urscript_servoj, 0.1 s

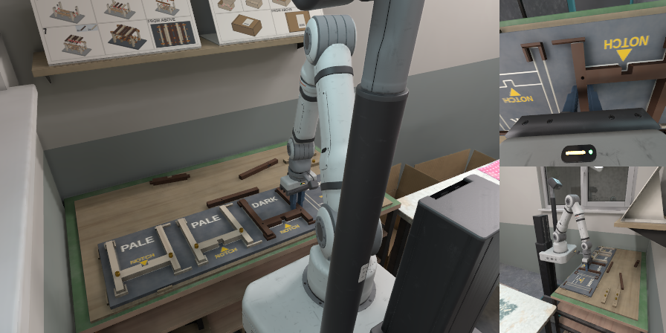R joints 23 29 133 -3 16 -17, 415 -158 38, 4 -3 -100, 7 100 -2, 17. Torso joints 498. Base. Camera -311 446 751, 74 -43 -51, -51 -86 -1
servoj([0.4068, 0.5021, 2.3191, -0.0447, 0.2749, -0.2953])
rq_move(216)
set_torso([0.498])
set_base([0.000, 0.000, 0.0000])

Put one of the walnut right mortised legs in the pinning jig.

servoj([0.4152, 0.5050, 2.3200, 0.0280, 0.2733, -0.3729])
rq_move(193)
set_base([0.000, 0.000, 0.0002])
